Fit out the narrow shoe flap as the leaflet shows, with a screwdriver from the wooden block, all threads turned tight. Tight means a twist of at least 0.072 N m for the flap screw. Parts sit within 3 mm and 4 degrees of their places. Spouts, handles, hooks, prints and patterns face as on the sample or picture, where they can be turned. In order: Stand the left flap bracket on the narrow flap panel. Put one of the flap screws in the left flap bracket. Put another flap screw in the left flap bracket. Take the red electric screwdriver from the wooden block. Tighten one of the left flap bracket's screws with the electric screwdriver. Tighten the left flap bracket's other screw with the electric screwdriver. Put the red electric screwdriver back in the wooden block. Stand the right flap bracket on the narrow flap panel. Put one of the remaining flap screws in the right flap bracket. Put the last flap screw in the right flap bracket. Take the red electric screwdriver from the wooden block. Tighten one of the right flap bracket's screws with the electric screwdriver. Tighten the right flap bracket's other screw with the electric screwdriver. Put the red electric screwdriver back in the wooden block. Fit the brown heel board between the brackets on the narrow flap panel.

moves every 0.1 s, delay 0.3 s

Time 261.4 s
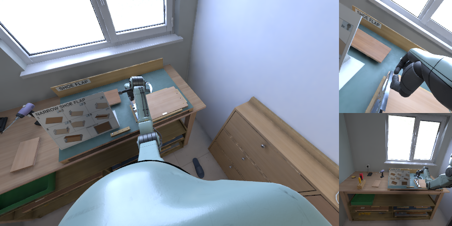C554 R432674415484599497456496590000t522544629i525566631m508554576r487552567e478638311 E474554

R507536504499500500500
R497527498499499501500
R492520495
R491514495
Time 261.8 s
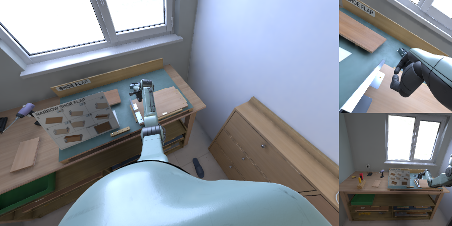C554 R440689422484599494457499590000t522544629i525566631m508554576r487552567e482634315 E474554

R494507496
hold
hold
R500500500
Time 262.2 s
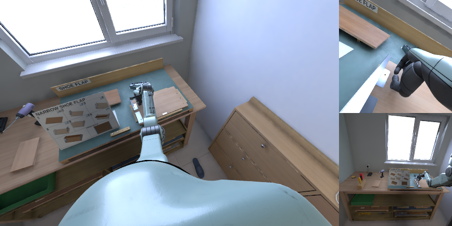C554 R437696420484599493456499590000t522544629i525566631m508554576r487552567e481635315 E474554

hold
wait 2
R496500498
R492501496
R491501495
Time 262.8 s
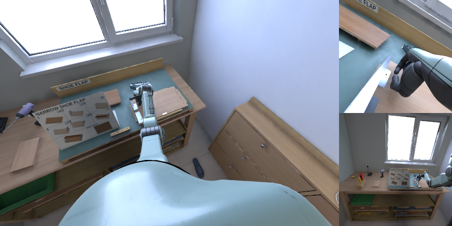C554 R437696420484599494456499590000t522544629i525566631m508554576r487552567e480635314 E474554

R493501495
R494501495
R494501496
R494501497
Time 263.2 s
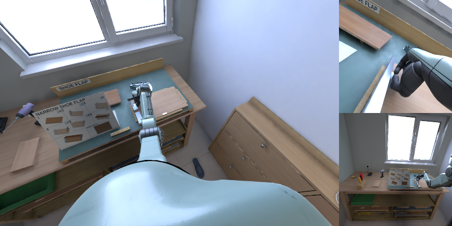C554 R434696418484599494456499590000t522544629i525566631m508554576r487552567e479636313 E474554

R496501498
R498500499
R499500500
hold
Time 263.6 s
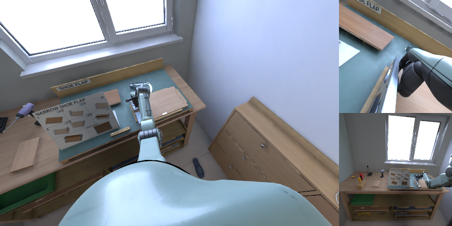C554 R431697417484599494456499590000t522544629i525566631m508554576r487552567e478637312 E474554

R500500500
hold
hold
hold
hold
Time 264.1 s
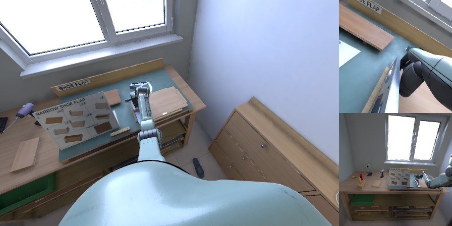C554 R431697417484599494456499590000t522544629i525566631m508554576r487552567e478637312 E474554

hold
R500501500
hold
R500501500
R501501500
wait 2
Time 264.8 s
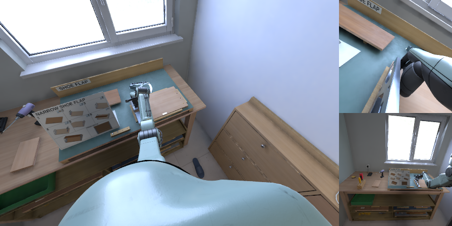C554 R431697417484599494456499590000t522544629i525566631m508554576r487552567e478637312 E474554

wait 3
R499500500
R499501500
hold
R500501500
hold
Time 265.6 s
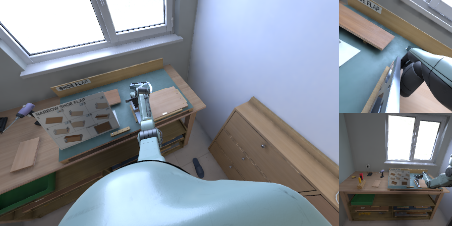C554 R431698417484599494456499590000t522544629i525566631m508554576r487552567e478637312 E474554

hold
hold
hold
hold
hold
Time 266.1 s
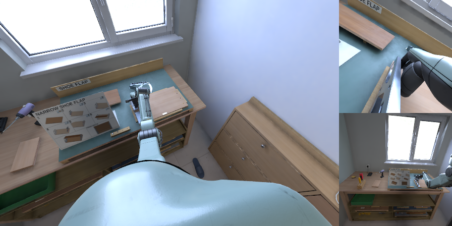C554 R431698417484599494456499590000t522544629i525566631m508554576r487552567e478637312 E474554

R500501499
hold
hold
hold
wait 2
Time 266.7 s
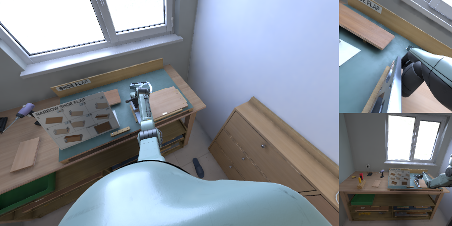C554 R431698416484599494456499590000t522544629i525566631m508554576r487552567e478637312 E474554

R500501500
hold
R500501500
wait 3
Rt501504498i501497498
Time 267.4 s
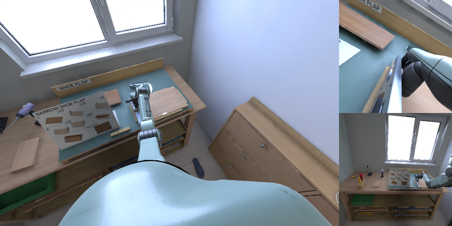C554 R431699417484598494456499590000t522544629i525566631m508554576r487552567e478637312 E474554

Rt500500499i500499500
Rt500499500i500501500
hold
Rt500498500i500502500
Rt500497500i500503499m500500501r500499501
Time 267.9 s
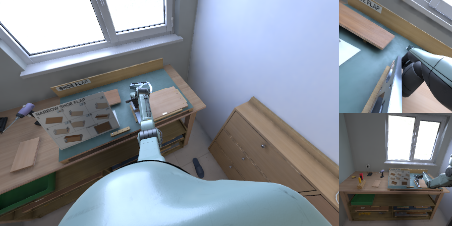C554 R431699417484599494456499590000t522543629i525566631m508554576r487552567e478637312 E474554

Rt500494500i499507500m500499503r500499503
Ri499507500m500500507r500499506
Rt500498500m500500507r500498508
Rm500500507r500498508
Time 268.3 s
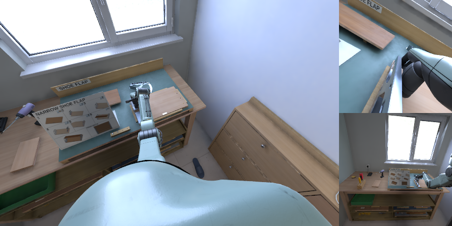C554 R431699416484599494456499590002t522540629i525570630m508553577r487551569e478637312 E474554

Rm499499506
Rm499499505r500500503
Rm500500503r500500502
Rm500500502
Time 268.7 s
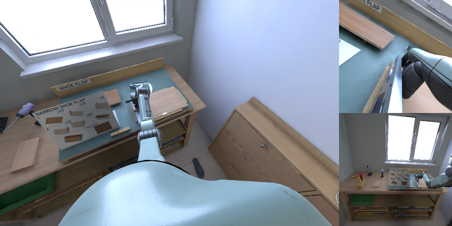C554 R431699416484599494456499590007t522538629i524575630m508553586r487548578e478637312 E474554

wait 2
R500499500
R500497500
R500495500
R501494500
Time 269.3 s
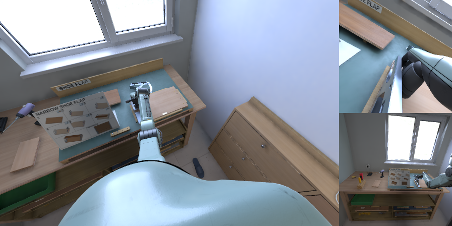C554 R431699417484599494456499590006t522538629i524575631m508552589r487548580e478637312 E474554

R509495504
R517497508
R518498509
R515498508
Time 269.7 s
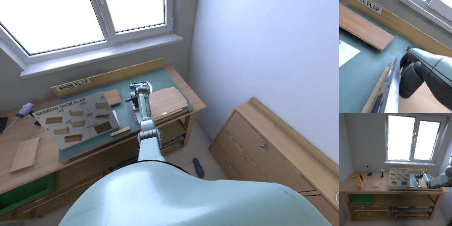C554 R433696417484599494456499590006t522538629i524575631m508552589r487548580e479637312 E474554

R508499504
hold
hold
hold
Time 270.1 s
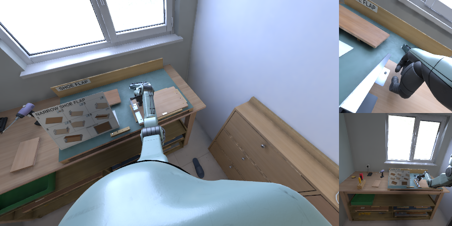C554 R439696420484598493456499590006t522538629i524575631m508552589r487548580e481635314 E474554

hold
hold
hold
R500490500
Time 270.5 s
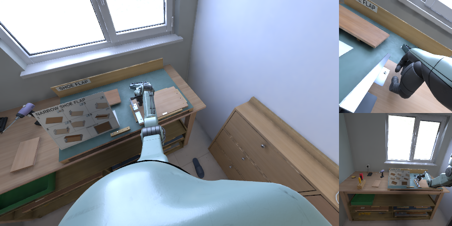C554 R439696420484599494456499590006t522538629i524575631m508552589r487548580e481635315 E474554

R500480500
R500473501500499500500
R499470502500497499500
R494462504500493498500
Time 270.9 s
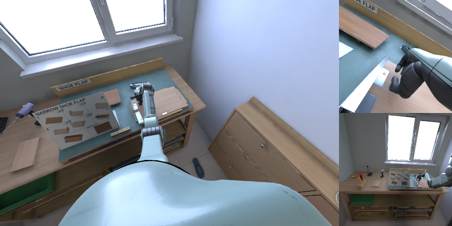C554 R439691420484599494457499590006t522538629i524575631m508552589r487548580e481635314 E474554

R486457503501489497500
R476457499502487497500
R467460494502485497500
R461465488501485497500
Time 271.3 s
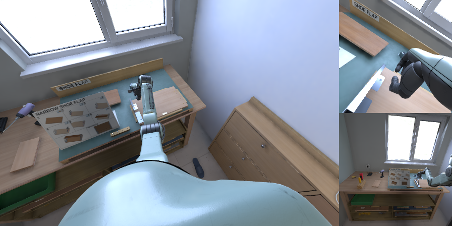C554 R436675421487599494448499585006t522538629i524575631m508552589r487548580e480630318 E474554

R458470484501485497500
R458473482501486498500
R458474481501487498500
R461476482502487499500
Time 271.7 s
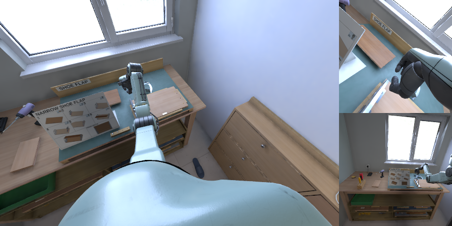C554 R420659417494600494429500571006t522538629i524575631m508552589r487548580e472623322 E474554

R467479484502489499500
R475484488501492499500
R484490491500495500500
R493496496500497500500
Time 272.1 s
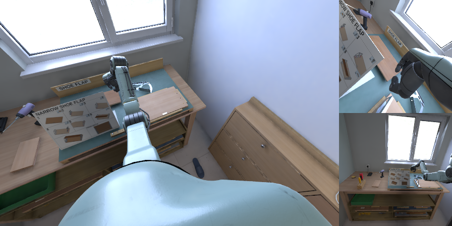C554 R403649409497600497417500556006t522538629i524575631m508552589r487548580e463618323 E474554

R498498499
R500500500
hold
hold
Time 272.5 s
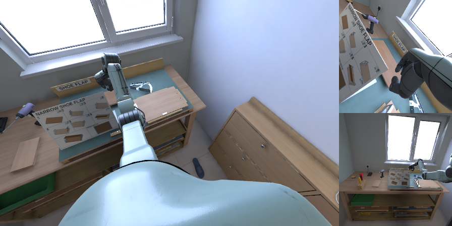C554 R398646407498600497414500552006t522538629i524575631m508552589r487548580e460616323 E474554

hold
R500497500
R500491500e500492500
R500483500e500483500
R500477500e500478500
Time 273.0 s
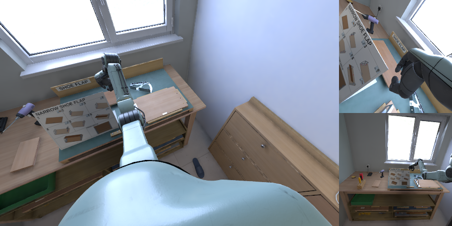C554 R398646407498600497414500552006t522538629i524575631m508552589r487548580e460616323 E474554

R501474499e500478501
R500477499e500479501
R500481500e500480500
R500483500e500481500
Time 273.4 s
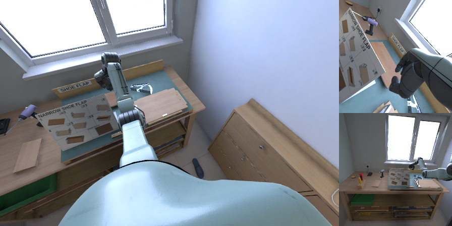C554 R398644407498600497414500552006t522538629i524575631m508552589r487548580e460615323 E474554

R500487500e501483499
R500494500e501490499
hold
hold
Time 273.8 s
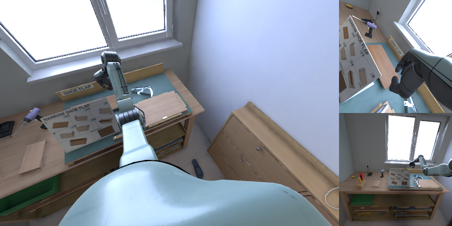C554 R398644407498600497414500552006t522538629i524575631m508552589r487548580e460615323 E474554

hold
hold
hold
B500500504
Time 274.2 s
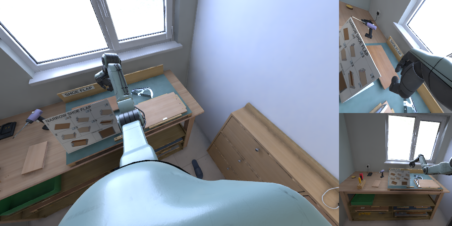C554 R398646407498600497414500552006t522538629i524575631m508552589r487548580e460616323 E474554

B500500511
B500500519
B500500525
R498500499 B500500532
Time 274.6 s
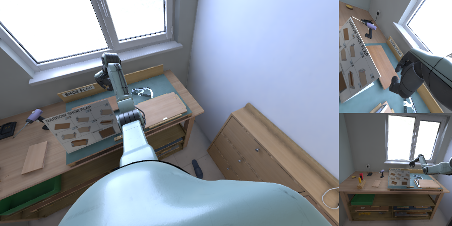C554 R398646407498600497414500552006t522538629i524575631m508552589r487548580e459616323 E474554

B499500539
R499500499 B499500545
B500500550
B500500554
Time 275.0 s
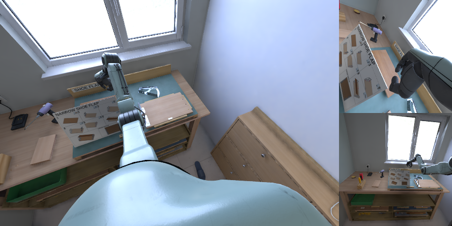C554 R398646407498600497414500552006t522538629i524575631m508552589r487548580e458616322 E474554

R499500500 B500500558
B499500562
B499500564
R500499498 B500500565
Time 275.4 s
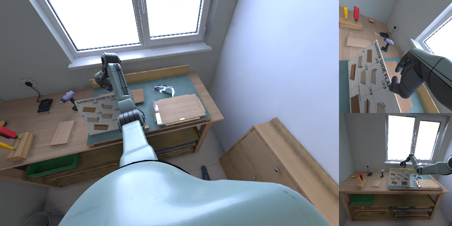C554 R398646407498600497414500552006t522538629i524575631m508552589r487548580e458616321 E474554

B500500566
B499500566
B499500565
B500500563
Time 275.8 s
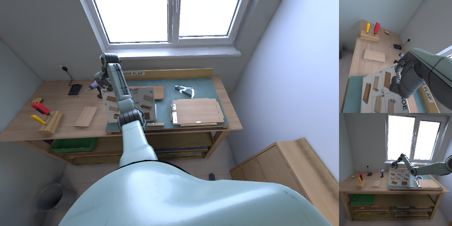C554 R398646407498600497414500552006t522538629i524575631m508552589r487548580e457617322 E474554

B500500560
B500500556
B499500552
B499500547
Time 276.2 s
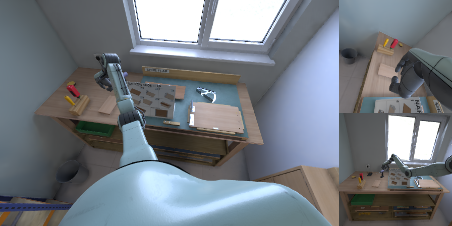C554 R398646407498600497414500552006t522538629i524575631m508552589r487548580e458617322 E474554

R501499500 B500500542
B500500536
R501500501 B500500529
B500500521
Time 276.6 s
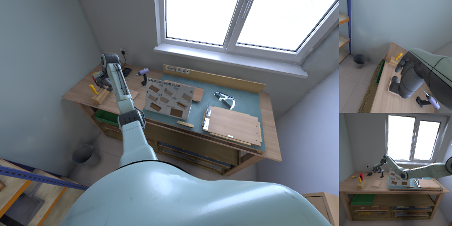C554 R398646407498600497414500552006t522538629i524575631m508552589r487548580e458616322 E474554

B500500514
R502500501 B500500508
B502500502
B508500498
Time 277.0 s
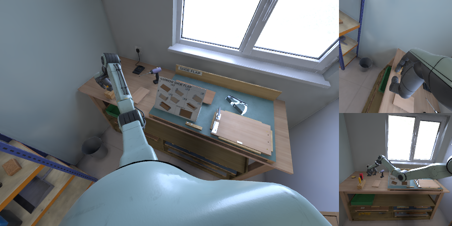C554 R398646407498600497414500552006t522538629i524575631m508552589r487548580e460616322 E474554

B517500497
B526500496
B534500494
B541500493
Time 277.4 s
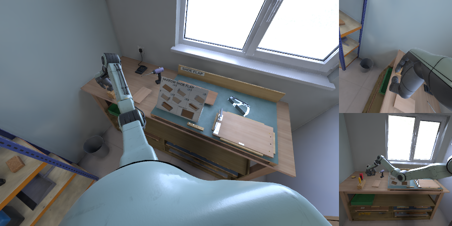C553 R398645407498600497414500552006t522538629i524575631m508552589r487548580e459617325 E474554

B547500493
B551499492
B555499491
B558499493
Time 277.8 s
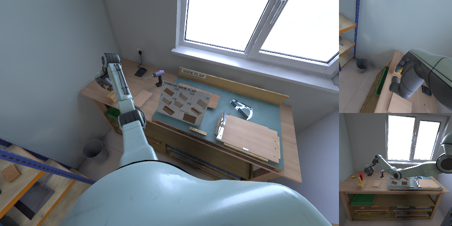C554 R398646407498600497414500552006t522538629i524575631m508552589r487548580e459616326 E474554

B560500493
B560500492
B559499491
B557499491
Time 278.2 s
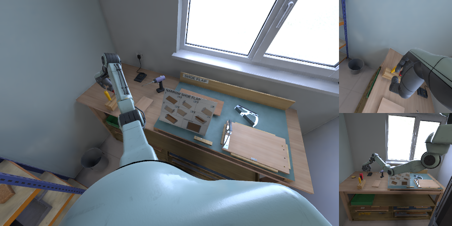C554 R398646407498600497414500552006t522538629i524575631m508552589r487548580e459616326 E474554

B553500493
B548500495
B543500493
B537500494
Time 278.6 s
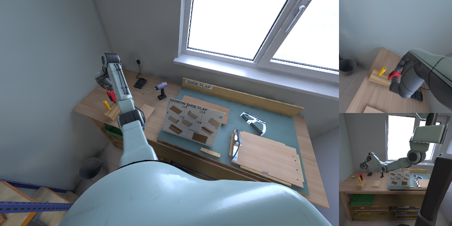C554 R398646407498600497414500552006t522538629i524575631m508552589r487548580e459616325 E474554

B529500495
B521500497
B513500498
hold
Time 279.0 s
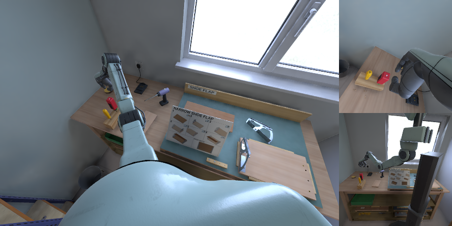C554 R398646407498600496414500552006t522538629i524575631m508552589r487548580e460616323 E474554

hold
hold
Rt500499502i500502503m500500501
Rt500489511i498513513m499502515
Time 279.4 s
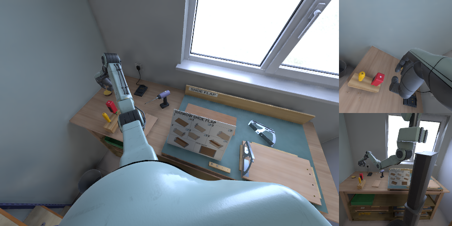C554 R398646407498600496414500552006t522538629i524575631m508552589r487548580e460616322 E474554

Rt501473520i499530520m498514540
Rt501461518i503542515m498549556
Rt498461508i507535505m499563543
Rt497476500i507515499m502556520
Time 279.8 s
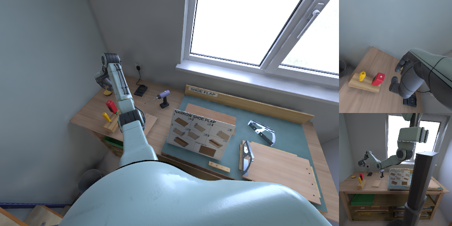C554 R398646407498600497414500552016t522532636i522583640m507552598r487548580e460616323 E474554

Rt497488497i505506498m503532502
hold
hold
Rm500502500
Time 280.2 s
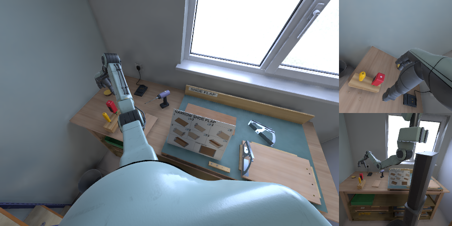C554 R398646407498600497414500552109t520490648i529620651m507617651r487548580e460616323 E474554

hold
hold
hold
hold
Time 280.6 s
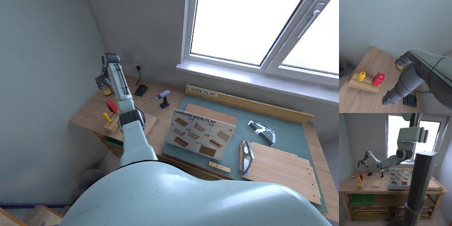C554 R398646407498600497414500552115t519487647i530620651m508626650r487548580e460616323 E474554

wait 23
R496508500500498500500t500507501i501502499m500498500
R491517501501495500500t500511501i501499499m500494500
R486525501501493499500t500513501i500496499m500491500
R483531500501493499500t500512500i500495498m500489500
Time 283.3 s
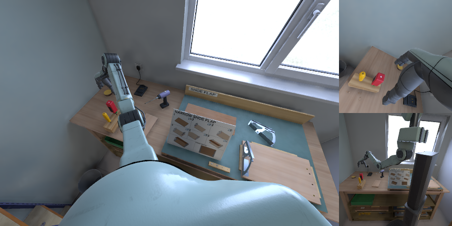C554 R398646407498600497414500551115t519487647i530620651m508626650r487548580e460616323 E474554

R484532499502493500500t500511500m500489500
R488529498503493500500i500495499m500489500
R493523498502495500500t500508500i500493500m500489500
R497516498i500490500m500495500
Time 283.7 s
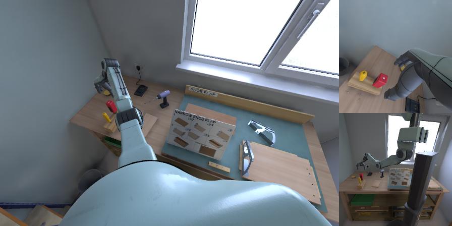C554 R392658407500600498409501542092t520503648i530612650m508615650r487548580e457614323 E474554

R499508499i500495500m500495500
Ri500496500m500496500
Rt500502500i500499500m500499500
Rt500506500i500497500m500498500r500500498
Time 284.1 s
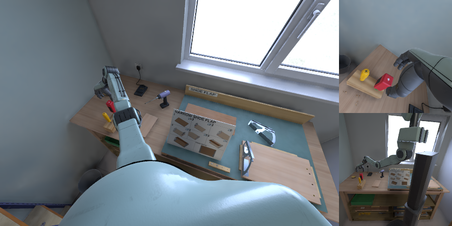C554 R389667407500600500407500537073t520512648i530603650m508604650r487548580e456613323 E474554

Rt500500501r499500500
Rr500500501
Rt500497500r500500501
hold
